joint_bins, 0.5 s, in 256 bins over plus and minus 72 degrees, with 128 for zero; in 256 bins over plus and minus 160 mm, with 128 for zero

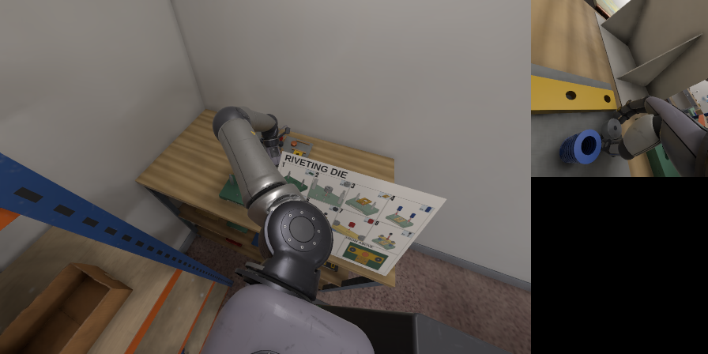R joints 98 37 -51 70 -141 82 -33, 214 -521 27, 0 0 -100, -62 79 0, 36, tips 13 15 104, 20 63 105, 5 64 105, -9 34 56. Torso joints 837. Base. Head -67 55. Camera 78 -69 648, 22 -52 -82, -92 -39 0

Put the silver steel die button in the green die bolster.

128 128 128 128 128 128 128 38 128 135 127 128 124 128 128 123 127 128 128 127 128 128 128 128 128 128
